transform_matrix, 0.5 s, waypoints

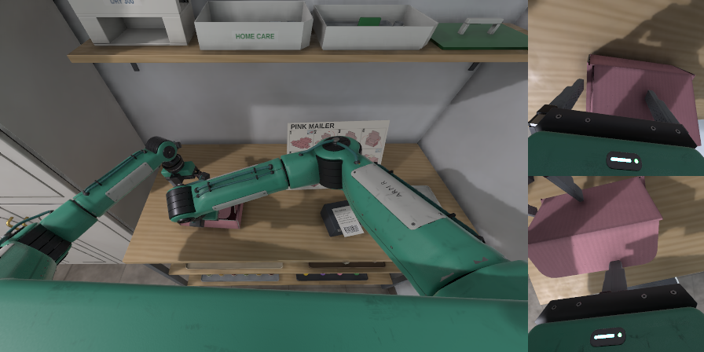R 434 203 160, 33 -1 -94, -3 -100 0, 0. L 582 308 114, -1 -21 -98, -3 -98 21, 110. Base. Head 2 52. Camera 131 6 778, 61 2 -79, 4 -100 0
right matrix: 0.943 -0.026 0.332 0.434 -0.024 -1.000 -0.011 0.203 0.332 0.002 -0.943 0.160; gripper: 0.000
left matrix: 0.999 -0.031 -0.007 0.582 -0.032 -0.978 -0.207 0.308 -0.001 0.207 -0.978 0.114; gripper: 0.110
base: 0.000 0.000 0.000
head: 0.038 0.909

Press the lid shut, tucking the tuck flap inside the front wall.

right matrix: 0.943 -0.049 0.330 0.466 -0.047 -0.999 -0.016 0.202 0.331 -0.001 -0.944 0.130
left matrix: 0.999 -0.033 -0.010 0.581 -0.035 -0.979 -0.203 0.308 -0.003 0.203 -0.979 0.113
base: 0.001 -0.001 0.000
head: 0.039 0.908
